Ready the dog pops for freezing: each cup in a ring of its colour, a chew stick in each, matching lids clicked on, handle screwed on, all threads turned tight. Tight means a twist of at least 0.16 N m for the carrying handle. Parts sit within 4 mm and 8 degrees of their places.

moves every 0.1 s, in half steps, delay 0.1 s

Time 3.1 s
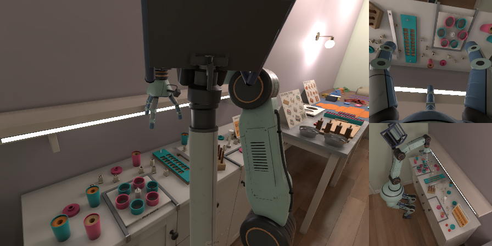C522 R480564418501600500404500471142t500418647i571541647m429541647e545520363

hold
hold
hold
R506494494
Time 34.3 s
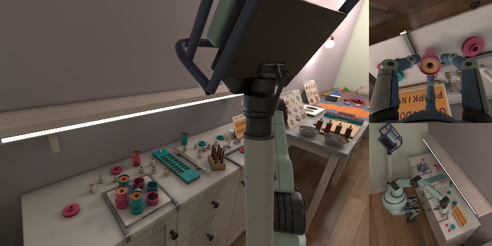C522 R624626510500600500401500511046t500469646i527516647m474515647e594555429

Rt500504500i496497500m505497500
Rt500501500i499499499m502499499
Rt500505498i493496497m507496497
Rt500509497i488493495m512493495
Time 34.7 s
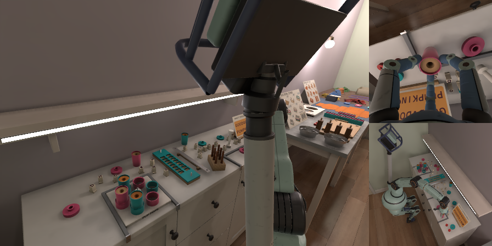C522 R624626510500600500401500511041t500471647i525514647m476514647e594555429

Rt500511496i485492494m514491493
R500492500
R500480500
R500468500m513492494
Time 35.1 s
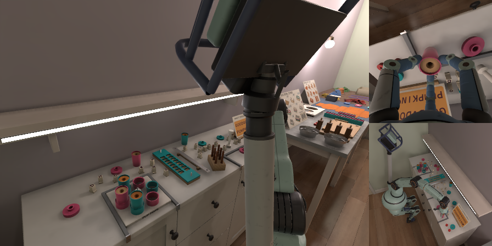C522 R624625510500600500401500511039t500471646i524513646m477513646e594555429

R498458499t500511496
R490440493500498500500
R478426484
R456424473500496500500
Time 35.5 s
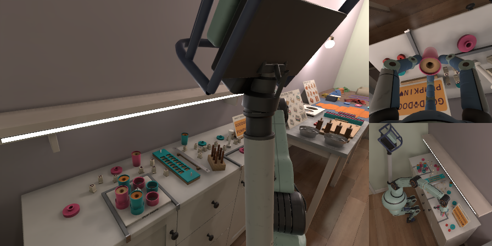C522 R624616509500600500401500511039t500472646i524513646m477513646e594553427

R437432461500494500500
R423442452500492500500
R420456449500492500500
R414466447499492502500
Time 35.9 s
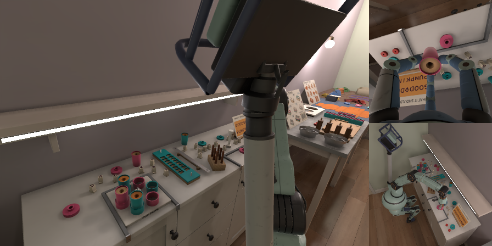C522 R611601501501600500400501507039t500472646i524513646m477513646e585541418

R411472444497492501500
R411476444498492499500
R412480446500492500500
R413484445499492502500
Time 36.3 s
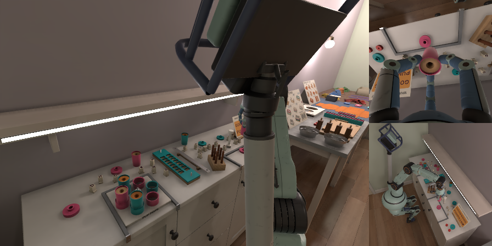C522 R592595489501600500400501500039t500472646i524513646m477513646e574530404

R411488444497492501500
R409490443497492501500
R408494445499492502500
R408496445499492502500
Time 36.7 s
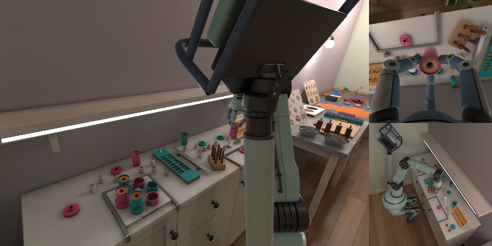C522 R572592477501600500400501494039t500472646i524513646m477513646e567524390

R411496444499492502500
R409498443499492502500
R411500444499492502500
R411502444498492499500
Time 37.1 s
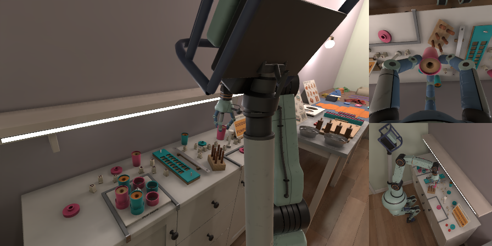C522 R552592465500600501401500488039t500472646i524514646m477513646e564520379

R411504444498492499500
R410504446499492502500
R410506446499492504500
R410506446499492502500
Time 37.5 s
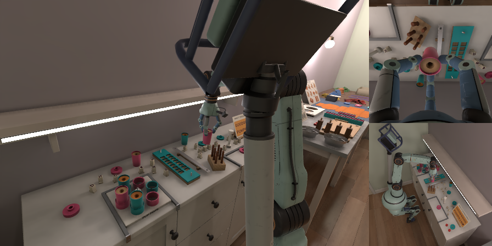C522 R532593452501600500402501482039t500472646i524514646m477513646e565518372

R407510443499490502500
R409512443497490501500
R412512446497492501500
R410512448499492502500
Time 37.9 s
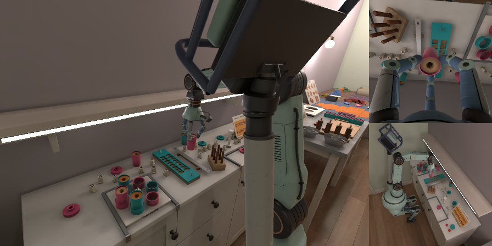C522 R513595440501600500403501475039t500472646i524514646m477513646e564518371

R410514446499492502500
R409518443499492502500
R408520445499492502500
R412522446497492501500
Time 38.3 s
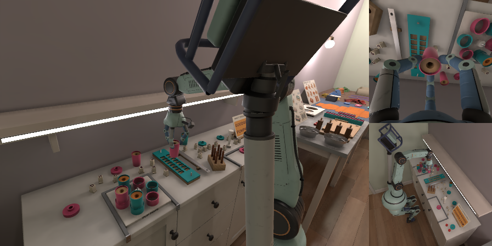C522 R493598428501600501405501469039t500472646i524514646m477513646e560520374

R414524447497492501500
R414528447499492502500
R414534447499492502500m512492495
R426538455499494502500
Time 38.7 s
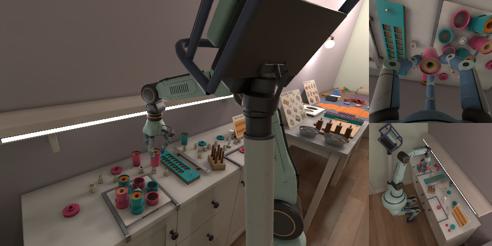C522 R474603416501600500407501464039t500472646i524514646m477513646e549524377

R440540466499496502500
R464532480499496502500
R483526488
R495514496
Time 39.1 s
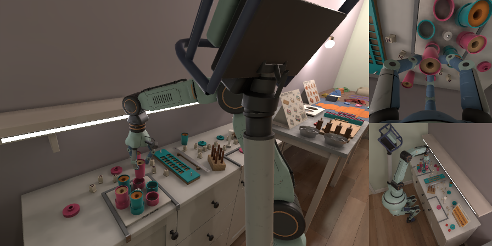C522 R460612408501600500408501460039t500472646i523514646m477513646e539528378

hold
hold
hold
hold
hold
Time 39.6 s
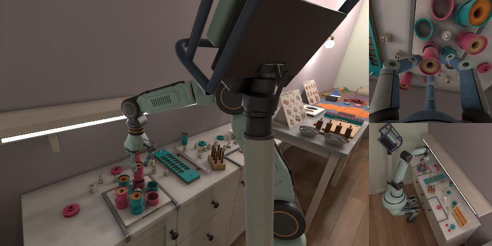C522 R460613407500600500408500460039t500472646i523514646m477513646e539528379

hold
R500512500
R498524499501500498500
R498530499
R500532500
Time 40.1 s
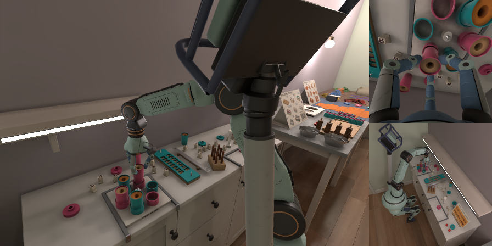C522 R460617407501600500409501460039t500472646i523514646m477513646e538529379

R500530500
R500526500
R500516500
hold
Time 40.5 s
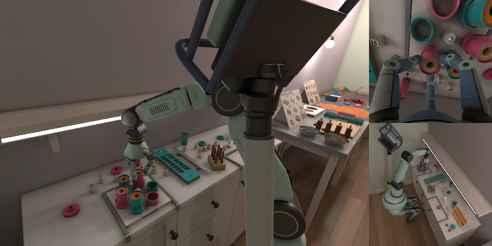C522 R460623407501600500408501460039t500472646i523514646m477513646e536530380

hold
R500500500t500506498i494496498m506496498
R500498500t500499500i500499500m501500500
R500490500t500498500i502501500m498501500
R499478502502500501500t500496500i503502500m497502500
R498460514507504504500t500490500i509506500m490506500
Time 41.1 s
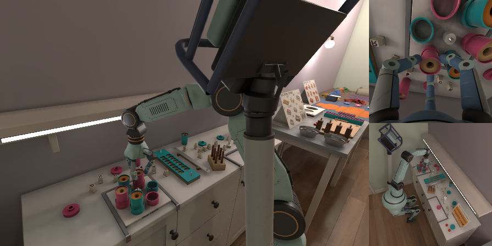C522 R460622407501600500408501460042t500470646i525514647m476514647e536530380

R497450528511506510500t500481500i517510500m482510500
R495454542518510516500t500486500i514508500m486508500
R491466554521512519500i508505500
R490478558522512522500t500499500
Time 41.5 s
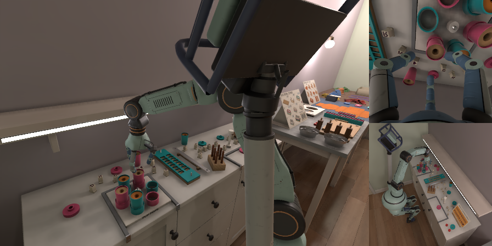C522 R459613413494599509407498464074t500454647i538522647m462522647e541527378

R490484562524512524500i501500500
R490492562524514524500
R488500563523514526500
R485514567523512526500
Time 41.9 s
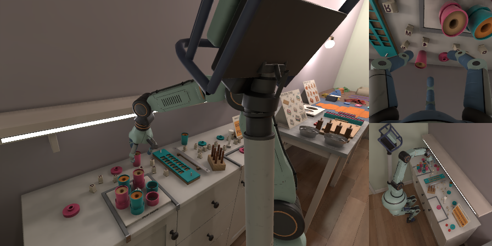C522 R456609427479594527405487472078t500453647i541523647m459523647e546525378

R483526566522510524500
R481540559517508520500
R483548547512506516500
R488542532507504511500
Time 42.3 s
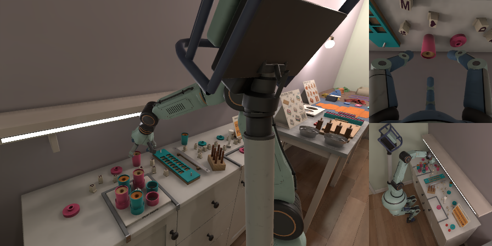C522 R452614441466584542406474477078t500453647i541523647m459523647e545526380

R493530515503502503500
R496516505
hold
hold
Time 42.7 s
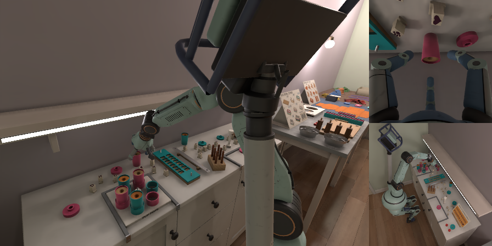C522 R450621446463581545407471478078t500453647i541523647m459523647e541528382

hold
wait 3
R497512503t500505500i496498500m504498500
R494526506
R493532508t500505500i496498500m504498500
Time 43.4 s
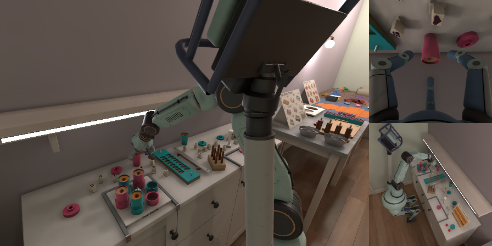C522 R450622446463581546407471477077t500454647i540523647m460523647e540529383

R493530508t500505500i496497500m505497500
R494524506t500505500i495497500m505497500
R496520505t500505500m505497500
Rt500505500i495498500m505497500
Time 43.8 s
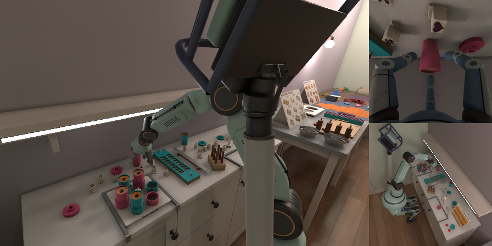C522 R448628448463581546407471477064t500460647i535520647m465520647e537532385

Rt500505500i495497500m505497500
R500500500t500505500i495497500m505497500
Rt500505500i495497500m505497500
Rt500505500i495497500m505497500
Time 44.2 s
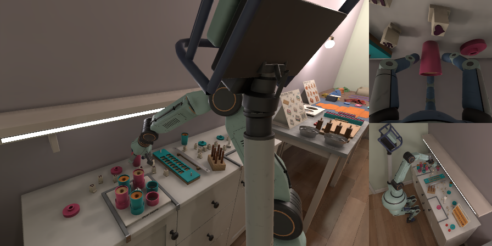C522 R448629448463581546407471477052t500467647i530517647m471517647e536532385

Rt500505500i495497500m505497500
Rt500501500i498499499m502499499
Rt500505498i493496497m507496497
Rt500509497i488493495m512493495
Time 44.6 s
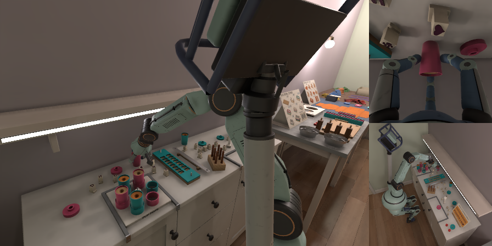C522 R448629448463581546407471477045t500470647i527516647m474515647e536532385

R500498500t500511496i486491494m514492494
R503488497m512493495
R507472492t500511496m509495496
R515450480i488490495m508496497
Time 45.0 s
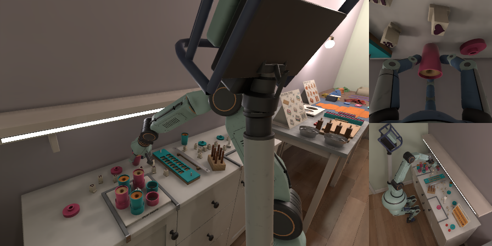C522 R448629448463581546407471477039t500471646i525515646m478512645e537532385

R521432467500498500500
R529426449499496497500
R537430432496494494500
R541438419494492494500
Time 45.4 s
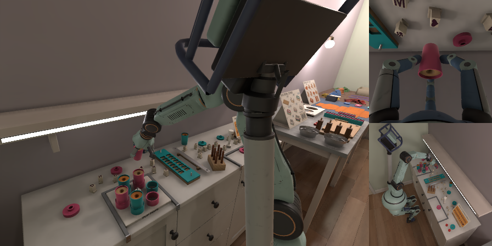C522 R453616441463581545407471476039t500471646i525515646m479513645e546525379

R543450411494490494500
R545464407494488492500i488489495
R545476401492486491500
R545488401492486493500
